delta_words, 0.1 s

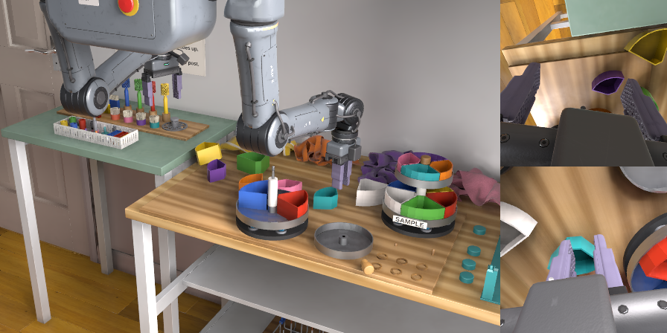R 250 720 1509, 0 100 0, -66 0 -75, 24. L -256 572 1779, 0 100 0, 73 0 69, 94. Base. Camera 830, 0 41 91, 100 -1 0

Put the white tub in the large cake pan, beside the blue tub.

R right 17 down 3 away 9 ccw 9 L right 0 B500500500
